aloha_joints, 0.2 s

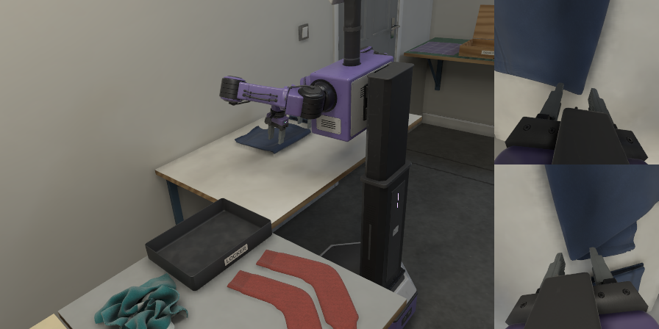R joints 82 55 80 130 -85 -94 17, 402 -157 70, 17 -1 -98, 98 -1 17, 50. L joints 103 30 62 121 -79 -78 24, 406 61 72, 17 0 -99, -99 1 -17, 50. Torso joints 751. Base. Camera -802 1428 900, 64 -62 -46, -73 -68 -10
[1.801, 0.518, 1.087, 2.104, -1.383, -1.360, 0.417, 0.53, 1.436, 0.964, 1.405, 2.260, -1.488, -1.647, 0.292, 0.53, 0.751, 0.000, 0.000, 0.000]

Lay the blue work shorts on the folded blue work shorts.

[1.736, 0.473, 1.057, 2.060, -1.468, -1.317, 0.436, 0.53, 1.383, 0.930, 1.368, 2.222, -1.586, -1.590, 0.290, 0.53, 0.750, 0.000, 0.000, 0.000]
